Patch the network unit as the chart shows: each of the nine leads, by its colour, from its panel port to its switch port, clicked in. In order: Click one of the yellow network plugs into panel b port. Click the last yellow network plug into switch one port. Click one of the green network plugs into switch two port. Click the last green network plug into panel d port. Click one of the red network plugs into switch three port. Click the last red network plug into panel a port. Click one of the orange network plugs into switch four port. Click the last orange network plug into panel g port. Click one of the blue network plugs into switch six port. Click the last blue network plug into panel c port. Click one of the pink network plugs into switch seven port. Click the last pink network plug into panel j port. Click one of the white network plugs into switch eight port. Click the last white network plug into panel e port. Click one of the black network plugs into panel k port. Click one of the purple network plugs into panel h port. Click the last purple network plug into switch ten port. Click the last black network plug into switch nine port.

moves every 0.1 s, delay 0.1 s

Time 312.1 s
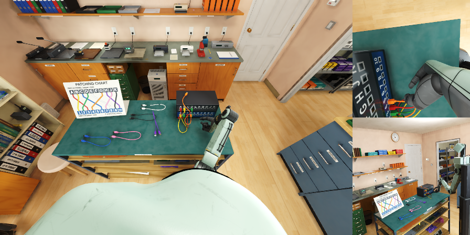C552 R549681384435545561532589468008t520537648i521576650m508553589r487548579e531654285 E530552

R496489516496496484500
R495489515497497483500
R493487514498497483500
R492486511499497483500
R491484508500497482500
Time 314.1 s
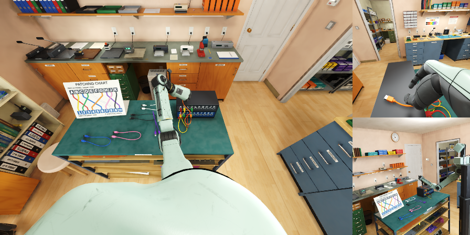C552 R516646419523580555590503457008t520537648i521576650m508553589r487548579e490632318 E530552

R494498507501502498500
R498499502
hold
R501500500
Rt500498500i500501500
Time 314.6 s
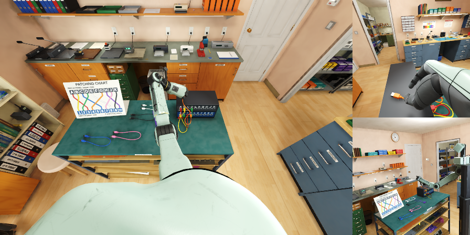C552 R513645423528579555589500454008t520537648i521576650m508553589r487548579e487627322 E530552

R503504505t500496500i500504500
R506508510
R509511514
R510514517500499500500t500499500
R510517517
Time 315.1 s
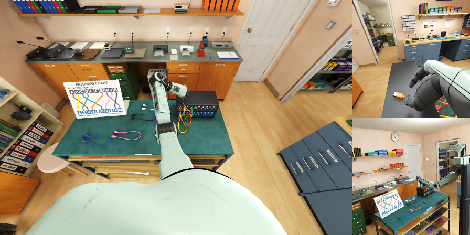C552 R515648427528579555589500454014t520533649i521580650m508553589r487548579e488624324 E530552

R509518516
R506517511
R503513506
R501507503
hold
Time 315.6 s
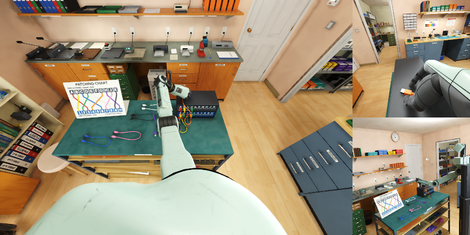C552 R519658434528579555589500455014t520533648i521580650m508553589r487548579e489618329 E530552

R501502500
Rt499498501
Rt499500501i499498500
Rt499503500i500495500
Rt499505500i500494500
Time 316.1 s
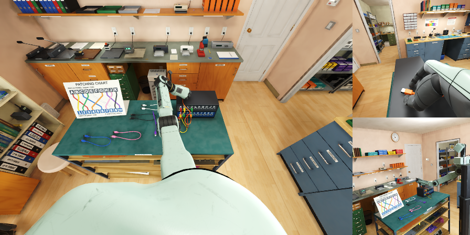C552 R519658435527578556589500455013t520534649i521580650m508553589r487548579e490618329 E530552

Rt500506500i501494500
R501503500499500500500i501494500
Rt500507499i501494500
Rt499507499i500494500
Rt499508499i500494500
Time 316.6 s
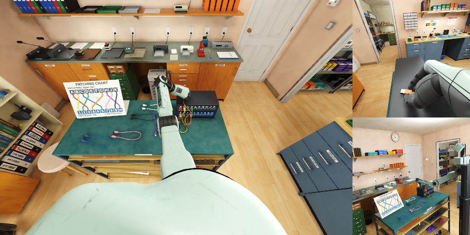C552 R519658435527579556590501456006t520537650i522570651m508553589r487548579e490618329 E530552

Rt499504499i500497499
Rt499509497i501493497m500500499r500500499
Rt500514495i502489495m500500496r500500496
Rt500516495i502488496
Rm500500496r500500496
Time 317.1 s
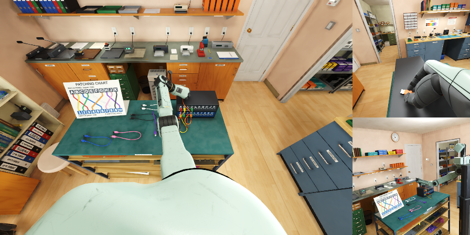C552 R519658435527579556590501456003t521538649i522566650m508553588r487549578e490618329 E530552

R502502499m500500496r500500497
Ri502489496m500500496r500500497
Rm500500496r500501497
hold
Rm500500497r500501497
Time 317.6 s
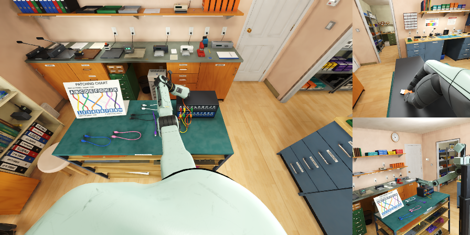C552 R519658435527579555590501456002t521538649i522566650m508553581r487549572e490617329 E530552

R502495499m500500497r500501497
R502488499
R505484494500499500500t501511497i501492497m500501497r500501498
R508485486500497500500t502507498i501495498m500501499
R512490480500496500500t502508498r500501500
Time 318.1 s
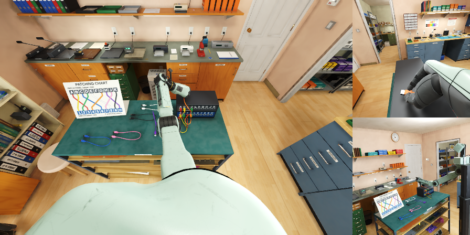C552 R520653434527579555590500456002t519539649i522567650m508553577r487551568e490619328 E530552

R515495476500495501500t502509498i501493498
R517499473500495501500t501510497i501491497
R518501471500494501500t501511497i501489497
R520501469499493501500t502512497i502488496r500500499
R522500466499493501500t502513496i502487495
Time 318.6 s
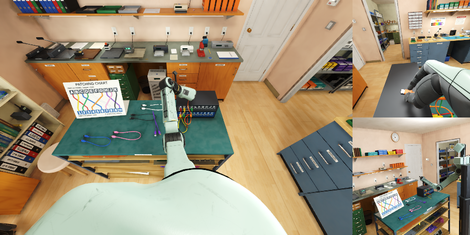C552 R528651420519579558594502466002t520540649i522568650m508554576r487551568e496637315 E530552

R524500462500493501500m500500499
R526500459500492501500t502514496
R527500458499491501500i502488496
R527501458499491502500
R527502458499492502500
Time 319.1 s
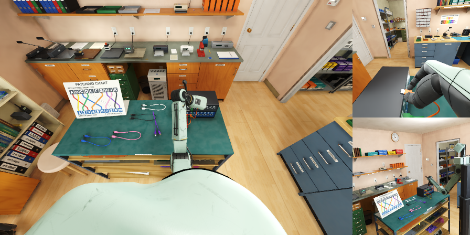C552 R541651399508580559598505481002t520540649i522567650m508554576r487551567e505653296 E530552

R526504460499492501500
R520517474500494501500
R512532490500496501500
R505536504t502511497i502489496
R500531511t502510498i502490497
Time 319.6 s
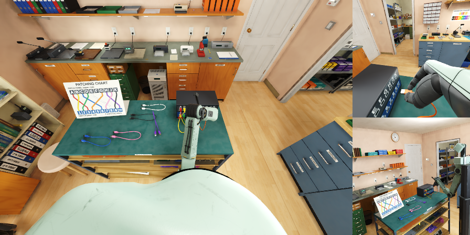C552 R552658383497581559600508494002t520540649i522568650m508554575r487551567e511661278 E530552

R499523511t502511497i502489496
R500516508t502513496i502488496
R500508505t502514496i502487496
R500502502t501510497i501491497
Rt501506498i500494498
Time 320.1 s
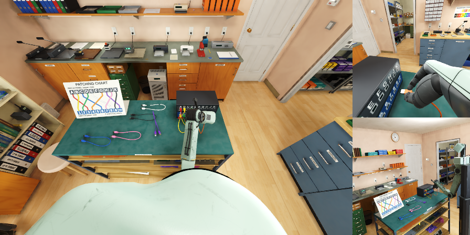C552 R552670387497581559600507494002t521540649i522568650m508554575r487551567e511662276 E530552

Rm500500502r500500501
Rm500499502r500500502
Rm500499502r500499502
R500500501
R499500506501501499500
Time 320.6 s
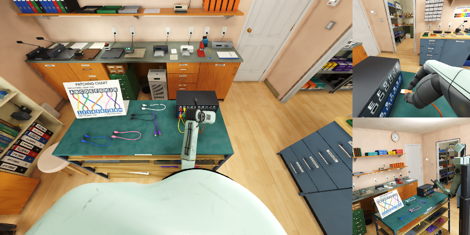C552 R552670387497581559600507494002t521539649i522568650m508553577r487551569e511662276 E530552

R498500513503503499500
R498499519504505499500
R498499522504505498500
R499499519
R499500513501501500500
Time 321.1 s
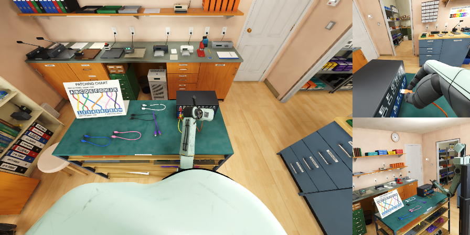C552 R552669395503578563599506489002t521539649i522568650m508553578r487551569e510660281 E530552

R500499507501501500500t501507499m500500501
hold
hold
hold
R501501501
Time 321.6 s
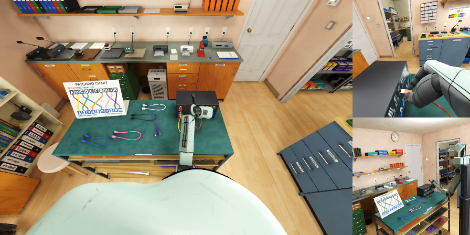C552 R551669399504577564599505487002t521539649i522568650m508553579r487551569e510659284 E530552

R501501502
R500500502
R500500503
R500500503
R500499503
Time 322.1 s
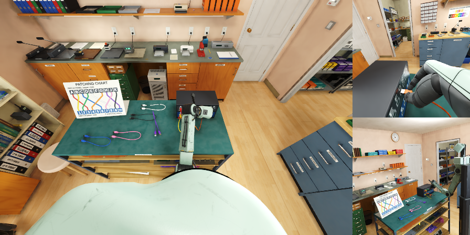C552 R552670400504577564599505487002t521539649i522568650m508553579r487550569e510658285 E530552

R500499503
R500500503t501507498i501493498
Rt501509497i501492497m500500499
Rt502510497i502490497m500501498r500501499
Rt502511497i502489496
Rt502512497i502488496r500501498
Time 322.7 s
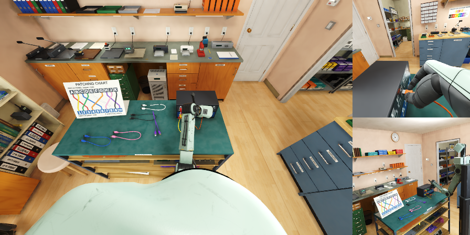C552 R552669401504577564599505487002t520540649i522568650m508554577r487551569e510658286 E530552

Rt502513496i502487495m500500499
R500501503
R500501504
R500501505i502487496
R500501505
hold
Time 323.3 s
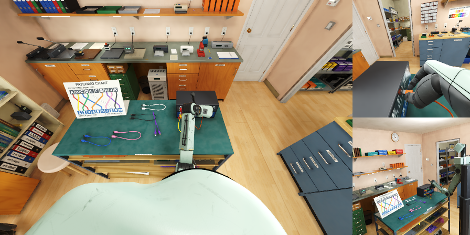C552 R552669402504577564599505487001t519540648i522568650m508554576r487552567e510658287 E530552

hold
R500502502
R500502500t504512497
hold
hold
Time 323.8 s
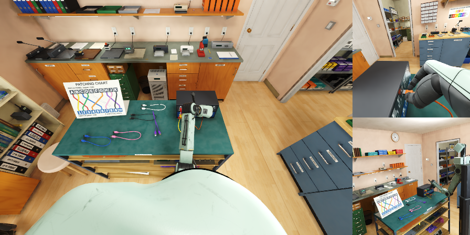C552 R552669402504577564599505487001t520540648i522568650m508554576r487552567e510658286 E530552

hold
Rt502506499i501493498
Rt499500500i500501500
Rt500499500
hold
Rt501499500i500501500
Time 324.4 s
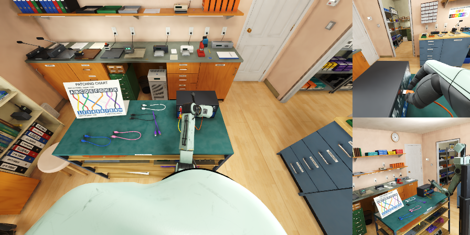C552 R552669402504577564599505487004t519539649i522569651m508554576r487552567e510658286 E530552

Rt500498500i499504500m500500502r500499502
Rt500496500i499507500m500498505r500498506
Rt500497500m500496507r500499506
Rt500499500m500500506r500499507
Rt500501500m500500504r500499506
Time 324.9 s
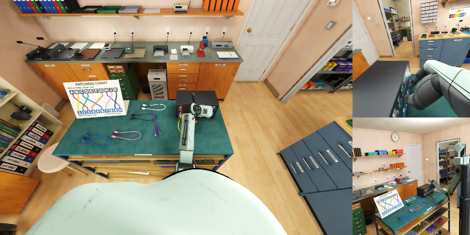C552 R552669402504577564599505487008t519536649i521575650m508551582r487550573e510658286 E530552

Rm500500503r500499505
Rm499500503r500499503
Rm499500503
R499501499501499498500m500500503
R499503498502498497500m500501502
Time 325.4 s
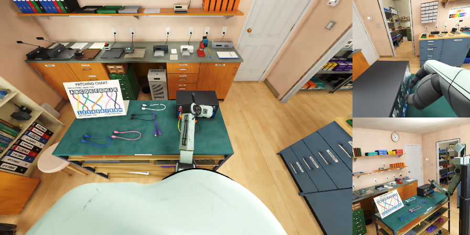C552 R552669402504577564599505487008t519537649i521576650m508552587r487548579e510658286 E530552

R500503497503498497500m500501502
R500502497503499497500
R500503498502499497500
R500502499502499498500
hold
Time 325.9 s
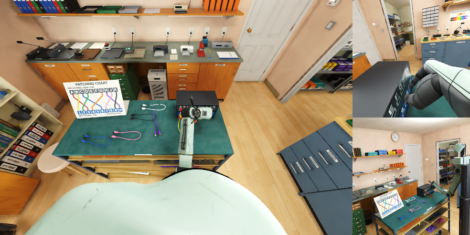C552 R552671401507574567600500491008t519537649i521576650m508552590r487548579e509660281 E530552

R500500500
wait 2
Rt500504500i500495500
Rt500505500i501494500
Rt500505500i501493500
Rt500505500i501493500
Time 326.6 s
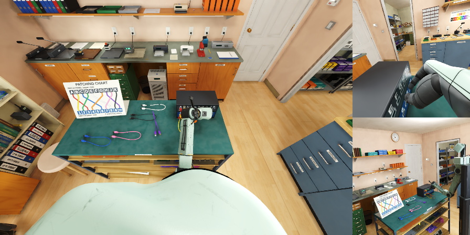C552 R552671401507573568600500491004t519540649i521572651m508552590r487548579e509660280 E530552

Rt500505500i501494500
Rt500505500i501494500
Rt500505500
Rt500505500
Rt501508497i501490497m500500499r500500499
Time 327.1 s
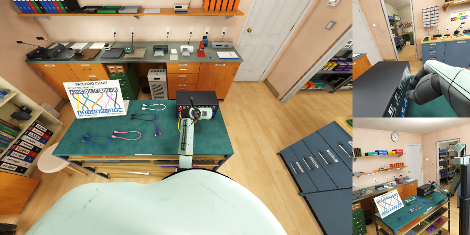C552 R552671401507573568600500491000t520547649i523564651m508552590r487548579e509660280 E530552

Rt502519492i503479492m500500496r500500497
Rt501511496i502487496r500500496
Rt501505499i501496499m500500496r500500496
Rt501503499i501498499m500500496r500500497
Rt500503499m500500496r500501497
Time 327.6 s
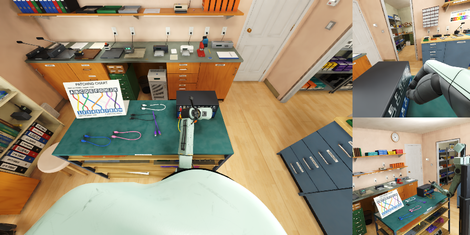C552 R552671401507573568600500491000t519548649i523562650m508552586r487548575e509660280 E530552

hold
R500500496t500501499i500499500r500501500
R500500489t500493500i499507501m500500503r500500503
R500500481t500484500i498517501m500500507r500499506
R500501474t500483500i498516499m500500507r500499506
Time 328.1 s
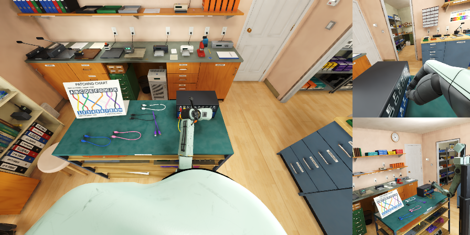C552 R551671398507573568600500491000t519547648i523565651m508552582r487549574e509661278 E530552

R501509473500498500500i498514499
R502521476501495500500i499507499
R503529483502493500500
R502530490502493500500
R502526495502494500500
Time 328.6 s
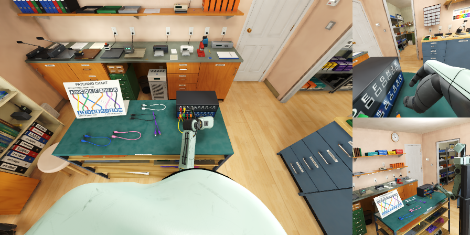C552 R552679386502572569600500497018t519530648i520582651m508552589r487548580e508665263 E530552

R502520497501496500500
R502512498501498500500t500501501
R500505499
Rt500501500
hold
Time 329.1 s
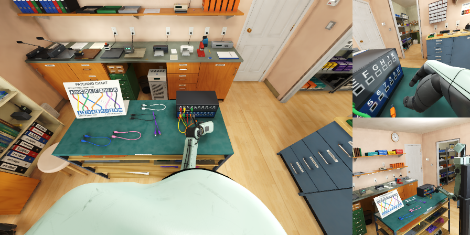C552 R553688384497571571600500504018t519530649i520583651m508552589r487548580e508666256 E530552

hold
R499500502500502501500t500502500i500497500
R498500504500505502500t501507499i501493499m500500498r500500498
R497501505500507502500t501500500i500499500m500500501r499500500
R497502505500508502500t500499500m500500501r500500501
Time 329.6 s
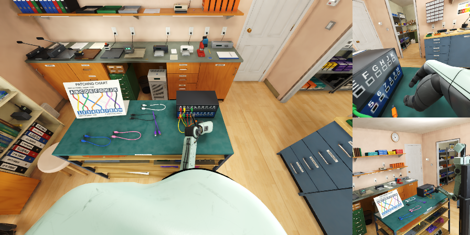C552 R552688385500570571600502499012t520535648i521578650m508552588r487548579e508666258 E530552

R497502505500508502500r500500501
R497501505501508503500
R497501505501509503500
R497502505500509502500
R497502506500508502500
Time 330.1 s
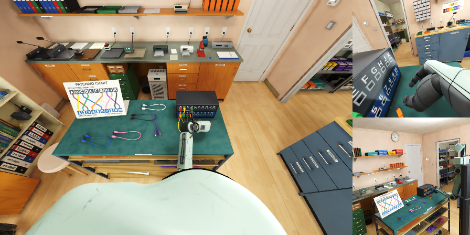C552 R551689388508570571598506483015t520532648i521581651m508552590r487548580e508665264 E530552

R497502506500508503500
R497501506500508503500
R497501505500508502500
R497501505500509502500
R497502505500509503500
